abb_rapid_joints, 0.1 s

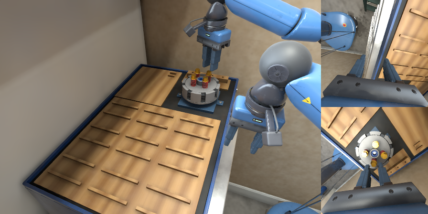R joints -18 38 74 0 -112 129, 613 -38 138, 1 0 -100, 94 -35 0, 25. L joints -4 -2 123 0 -113 -71, 426 190 81, 13 -1 -99, 96 25 13, 52. Torso joints 832. Base. Camera 384 557 476, 47 -61 -64, -82 -57 -6
T_ROB_R: MoveAbsJ [-18.4,38.1,74.5,0.0,-112.3,129.2], vmax, fine, tool0;
T_ROB_R: g_MoveTo 24.6;
T_ROB_L: MoveAbsJ [-4.2,-2.0,122.6,0.2,-112.9,-71.2], vmax, fine, tool0;
T_ROB_L: g_MoveTo 51.5;
Set_torso [832.5];
Set_base [0.0,0.0,0.0];

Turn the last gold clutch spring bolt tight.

T_ROB_R: MoveAbsJ [-16.7,35.7,80.9,-0.4,-113.2,116.3], vmax, fine, tool0;
T_ROB_R: g_MoveTo 64.6;
T_ROB_L: MoveAbsJ [-4.3,-2.0,122.7,0.1,-112.9,-71.1], vmax, fine, tool0;
